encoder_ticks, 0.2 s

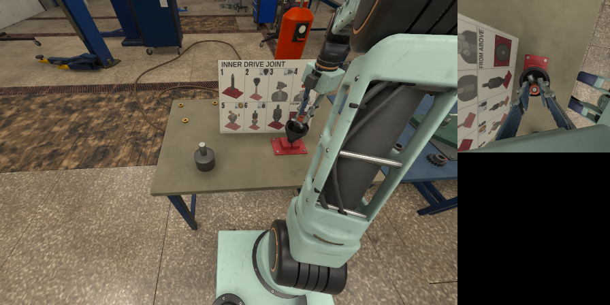R joints 8 18 -13 95 4 66 -139, 485 -152 183, 1 -1 -100, -89 -46 0, 23. Torso joints 261. Base. Head 0 53. Camera -10 137 589, 61 0 -79, 0 -100 0
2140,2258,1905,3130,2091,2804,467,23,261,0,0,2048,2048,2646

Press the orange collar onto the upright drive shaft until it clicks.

2138,2276,1905,3140,2086,2784,472,0,259,0,0,2048,2048,2646
